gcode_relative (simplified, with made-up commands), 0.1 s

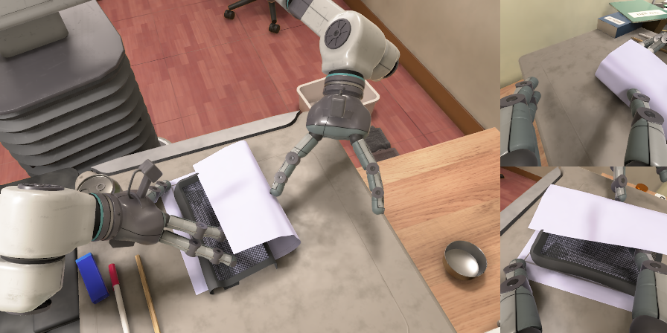R 547 113 51, -3 73 -68, 97 19 16, 126, tips 0 -92 136, 12 74 147, -12 102 130. L 644 284 86, 60 -60 -53, -74 -66 -8, 126, tips 0 75 145, 12 -74 147, -12 -74 147. Camera 876 51 571, -55 27 -79, 51 86 -7

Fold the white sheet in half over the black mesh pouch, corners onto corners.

T1 M100 (thumb) 0.0 -4.3 -2.3
